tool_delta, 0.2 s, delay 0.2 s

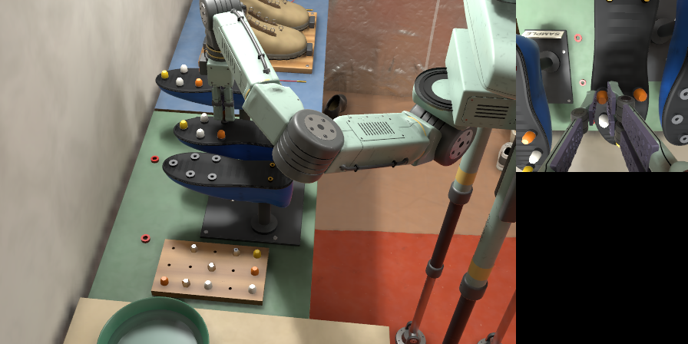R -72 904 1120, 0 100 0, -10 0 -99, 14. Base. Camera 1869, 0 70 71, 100 0 0

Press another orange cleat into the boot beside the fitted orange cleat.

R500500516500500500486 B500500500
